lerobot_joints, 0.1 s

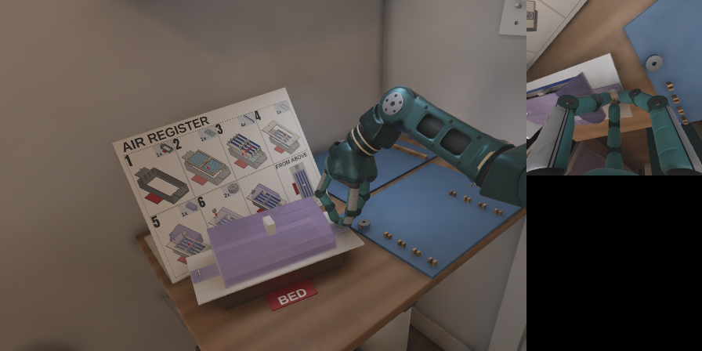R joints -3 -12 113 35 -68 145, 353 103 74, -3 21 -98, -78 -61 -11, 12, tips 0 -14 149, 14 8 151, -11 6 149. Torso joints 803. Base. Camera -157 422 525, 83 -27 -49, -37 -92 -12
{"j1.pos": -3.1, "j2.pos": -12.4, "j3.pos": 113.3, "j4.pos": 34.6, "j5.pos": -68.0, "j6.pos": 144.8, "grip.pos": 8, "thumb_x.pos": 0.0, "thumb_y.pos": -14.4, "thumb_z.pos": 149.0, "index_x.pos": 14.2, "index_y.pos": 8.2, "index_z.pos": 150.8, "middle_x.pos": -10.7, "middle_y.pos": 6.2, "middle_z.pos": 149.2, "t1.pos": 803.3, "forward.pos": 0.0, "left.pos": 0.0, "turn_left.pos": 0.0}

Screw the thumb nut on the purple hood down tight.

{"j1.pos": -3.5, "j2.pos": -12.3, "j3.pos": 112.5, "j4.pos": 34.4, "j5.pos": -67.3, "j6.pos": 144.7, "grip.pos": 7, "thumb_x.pos": 0.0, "thumb_y.pos": 5.1, "thumb_z.pos": 137.4, "index_x.pos": -15.2, "index_y.pos": -8.8, "index_z.pos": 127.3, "middle_x.pos": 14.8, "middle_y.pos": -8.3, "middle_z.pos": 128.6, "t1.pos": 803.1, "forward.pos": 0.2, "left.pos": 0.0, "turn_left.pos": 0.0}
